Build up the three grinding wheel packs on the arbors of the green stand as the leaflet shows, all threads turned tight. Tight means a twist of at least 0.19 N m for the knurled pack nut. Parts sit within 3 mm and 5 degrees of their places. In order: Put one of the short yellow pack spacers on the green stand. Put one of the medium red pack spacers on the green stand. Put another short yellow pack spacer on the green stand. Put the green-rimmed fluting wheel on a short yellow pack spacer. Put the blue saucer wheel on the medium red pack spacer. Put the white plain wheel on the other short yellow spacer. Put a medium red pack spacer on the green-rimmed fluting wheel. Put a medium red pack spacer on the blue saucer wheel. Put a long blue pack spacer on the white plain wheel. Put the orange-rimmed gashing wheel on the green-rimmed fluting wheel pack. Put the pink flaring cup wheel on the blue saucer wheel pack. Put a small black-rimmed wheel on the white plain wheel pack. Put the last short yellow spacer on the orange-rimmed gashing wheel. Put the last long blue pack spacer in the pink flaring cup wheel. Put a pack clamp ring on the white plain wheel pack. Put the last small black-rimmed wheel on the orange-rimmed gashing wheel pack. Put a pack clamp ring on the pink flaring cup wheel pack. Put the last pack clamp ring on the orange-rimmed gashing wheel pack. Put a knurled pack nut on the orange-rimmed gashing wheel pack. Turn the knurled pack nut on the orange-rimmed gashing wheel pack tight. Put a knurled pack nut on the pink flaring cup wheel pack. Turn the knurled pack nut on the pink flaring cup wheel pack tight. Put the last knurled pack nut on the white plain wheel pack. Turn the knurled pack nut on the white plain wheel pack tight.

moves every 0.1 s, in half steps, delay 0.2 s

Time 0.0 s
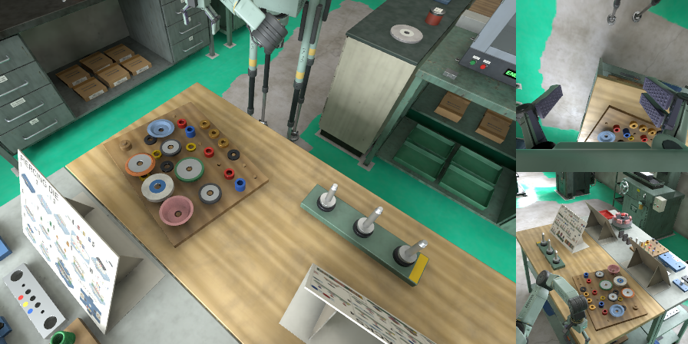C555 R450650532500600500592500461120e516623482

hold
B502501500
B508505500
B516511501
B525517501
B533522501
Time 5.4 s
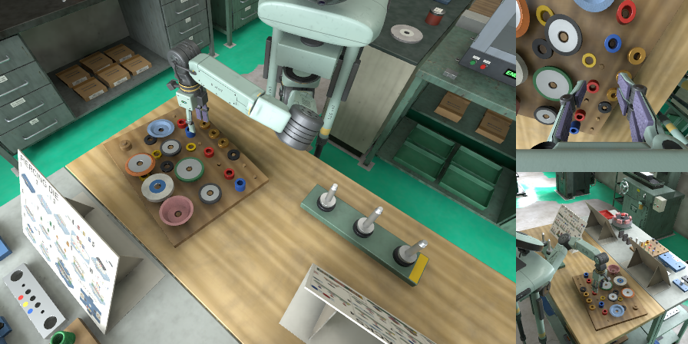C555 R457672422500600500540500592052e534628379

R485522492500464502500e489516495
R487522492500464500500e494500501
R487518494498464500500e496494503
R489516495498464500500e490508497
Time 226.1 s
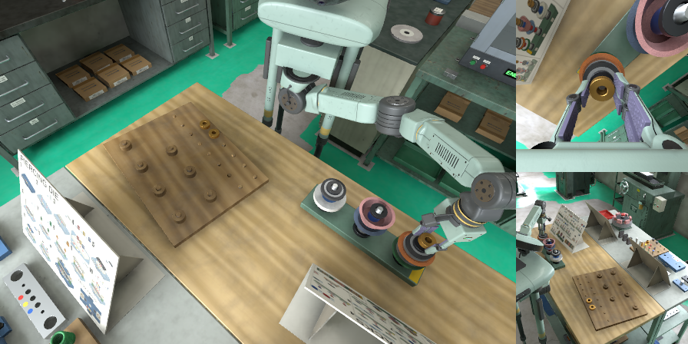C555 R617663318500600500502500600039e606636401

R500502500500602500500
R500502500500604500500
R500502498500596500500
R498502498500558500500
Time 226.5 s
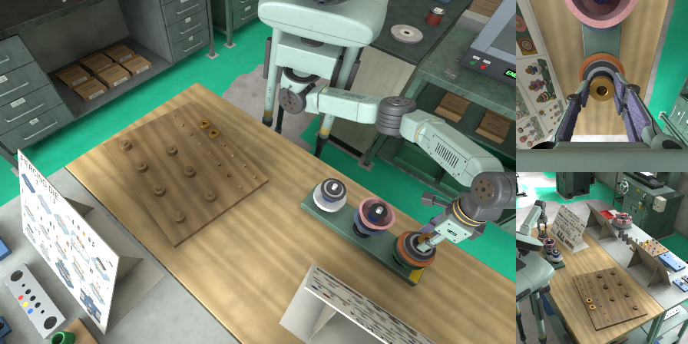C555 R617663318500600500572500570039e607636401

R498502498500522500500
hold
hold
R500500500
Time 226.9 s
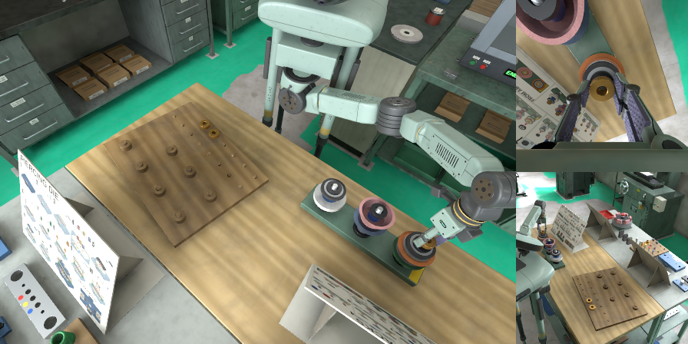C555 R617663319500600500595500531039e607637401

hold
hold
hold
R500500500500500500510
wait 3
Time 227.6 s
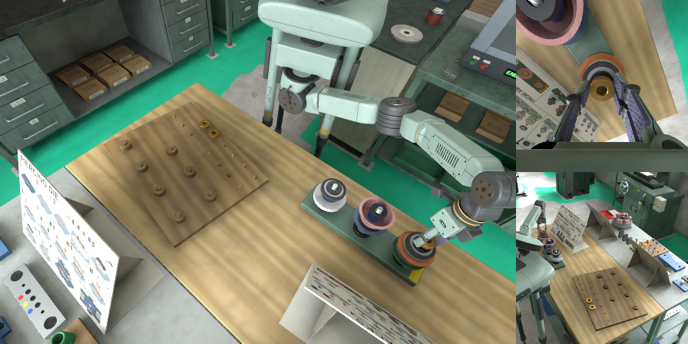C555 R617663319500600500595500530041e607637401

R500500500500496500500
R498502498500464500500
R498502498500424500500
R498502498500402500500
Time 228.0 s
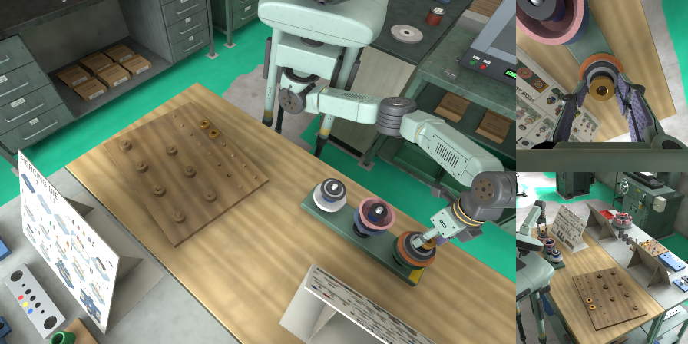C555 R617663319500600500594500534049e607637401

R500500500500394500500
R500500500500396500500
R500500500500396500500
R500500500500394500500
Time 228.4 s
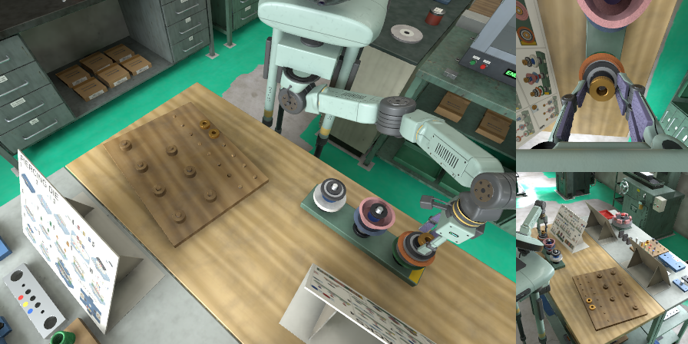C555 R617664318500600500548500588049e607636401

R500500500500398500500
R500500500500396500500
R500500500500396500500
R502500500500396500500
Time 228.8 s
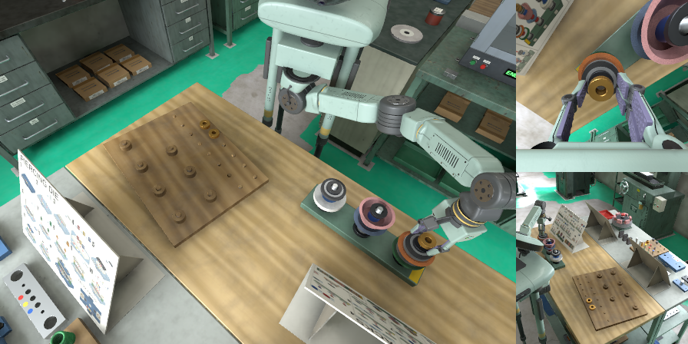C555 R617664318500600500472500596049e607636402

R502500498500396500500
R500500498500396500500
R498500500500398500500
R500500500500396500500
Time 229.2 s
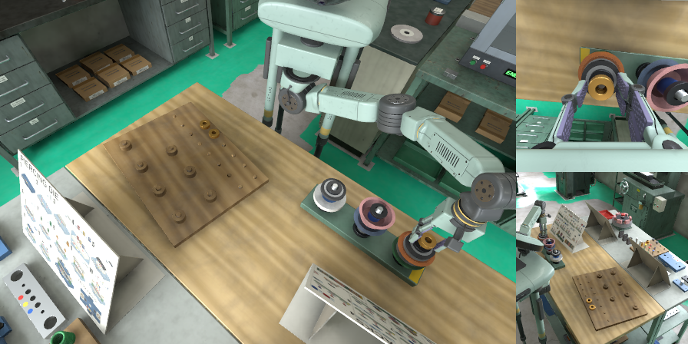C555 R617664318500600500412500547049e607635402

R502500500500396500500
R500500500500396500500
R500500500500394500500
R500500500500394500500
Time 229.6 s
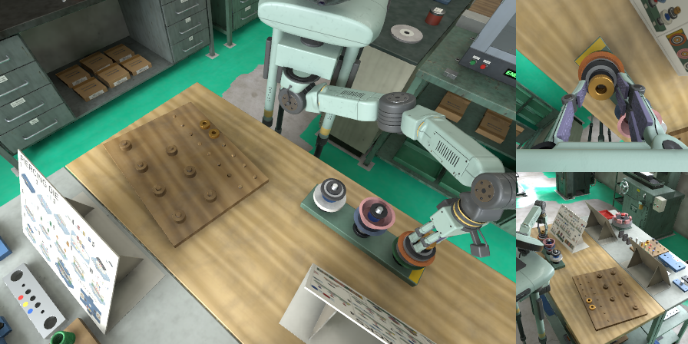C555 R617664318500600500407500463049e606634402

R500500500500396500500
R500500500502396500500
R500500500502396500500
R500500500500398500500
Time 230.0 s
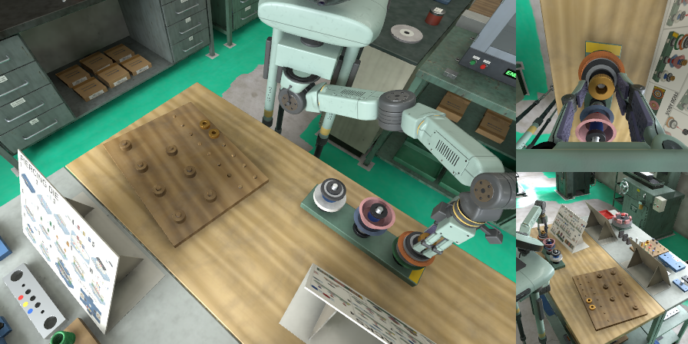C555 R617664318500600500453500412049e606633403

R500500500500398500500
R500498500500398500500
R500500498500396500500
R500500498500394500500
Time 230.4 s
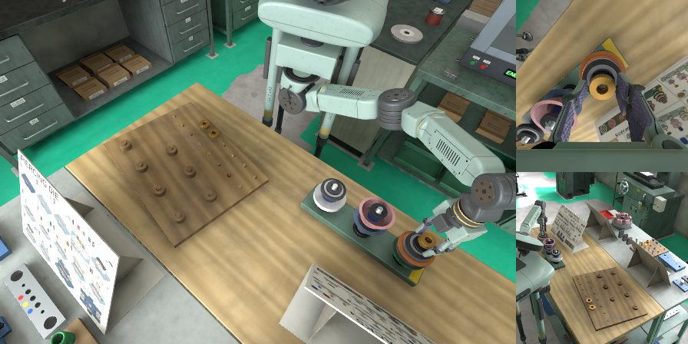C555 R617664318500600500527500404049e605631403

R500500500500396500478
R500500500500424500500
R500500500500456500500
hold
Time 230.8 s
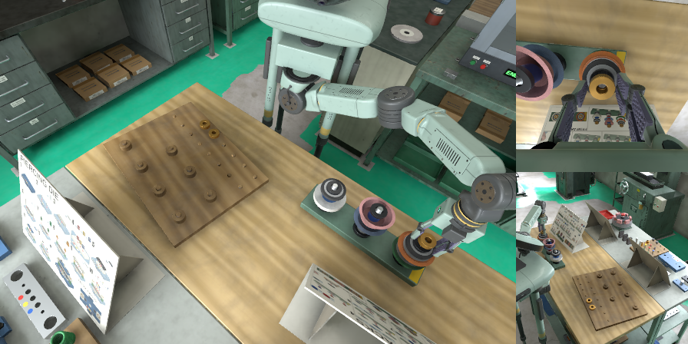C555 R617664318500600500588500453044e605630403

R500500500500506500500
R500500500500544500500
R500500500500582500500
R500500500500602500500
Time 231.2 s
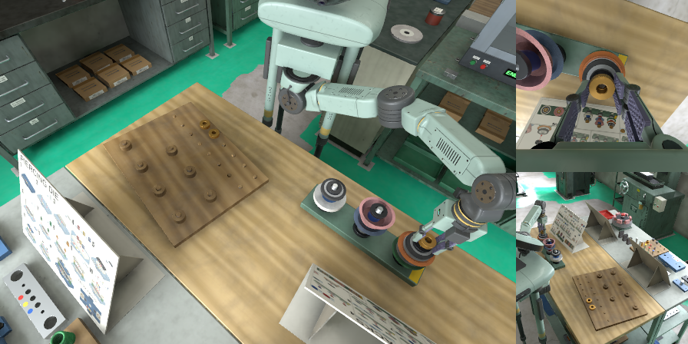C555 R618664318500600500589500454039e605630403

R500500500500606500500
R500500500500604500500
R500500500500606500500
R502500500500604500500
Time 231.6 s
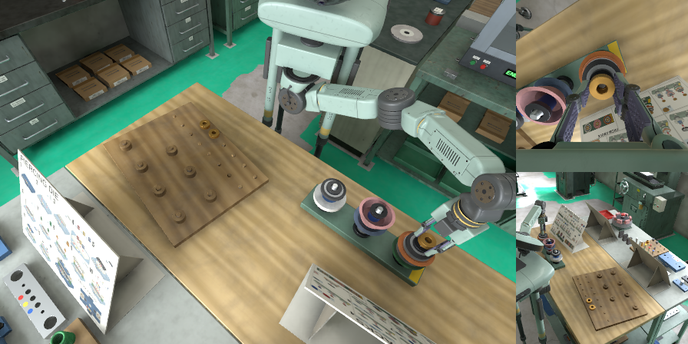C555 R617664318500600500533500406038e605631403

R502500498500606500500
R500500498500604500500
R500500498500604500500
R500500498500606500500
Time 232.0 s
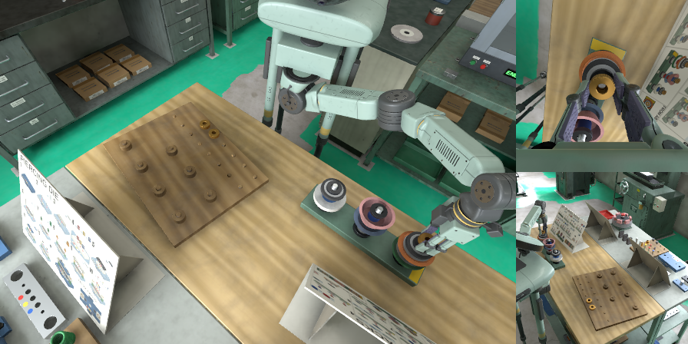C555 R617664318500600500457500410038e606632402

R500500496500606500500
R500500496500606500500
R500500496500604500500
R500500496498606500500
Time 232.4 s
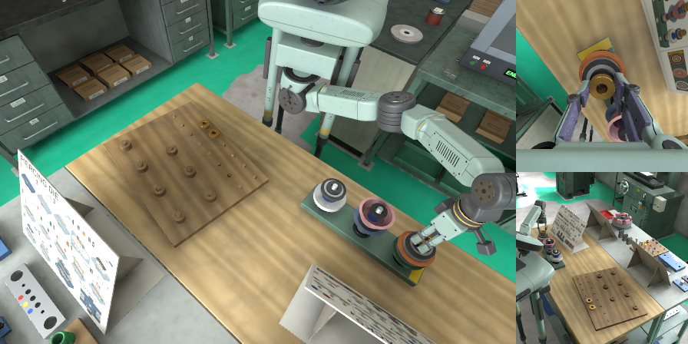C555 R618664318500600501405500468038e606633402

R498500496498606502500
R498500496500606502500
R498500496500606502500
R498500498500606502500
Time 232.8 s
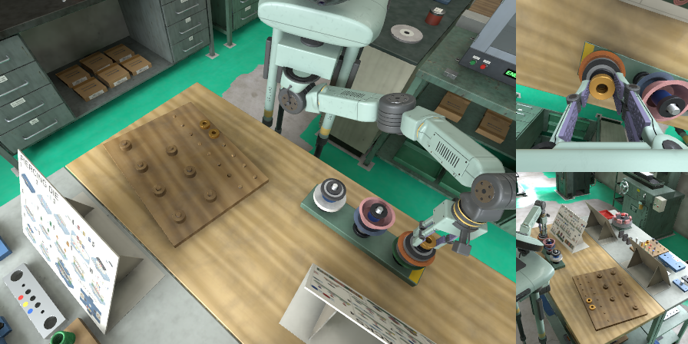C555 R618664318500600501411500545038e606634402

R498500498500608502500
R496500498500606502500
R496500498500604502500
R496500498500606502500
